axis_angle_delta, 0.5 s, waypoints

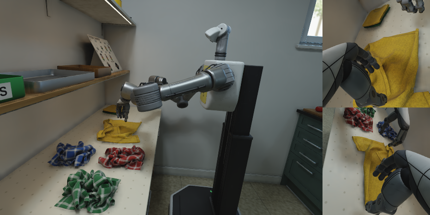R 510 -203 940, 0 0 -100, 49 87 0, 60, tips 12 13 134, 25 89 136, 6 89 136, -12 89 131. L 617 35 928, 0 0 -100, -58 81 0, 59, tips 12 -13 134, 25 -89 136, 6 -89 135, -11 -89 132. Base. Camera 315 1120 1313, 6 -96 -26, -99 -8 7

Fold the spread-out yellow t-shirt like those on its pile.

right position: -0.2 0.0 0.1; rotation: 0.87 0.43 -0.24 0.1; gripper: 6.0; thumb: 0.0 0.0 0.0; index: 0.0 0.0 0.0; middle: 0.0 0.0 0.0; ring: 0.0 0.0 0.0
left position: -0.1 0.0 0.1; rotation: 0.70 -0.69 0.19 0.1; gripper: 6.0; thumb: 0.0 0.0 0.0; index: 0.0 0.0 0.0; middle: 0.0 0.0 0.0; ring: 0.0 0.0 0.0
base: 4.3 2.3 -1.2
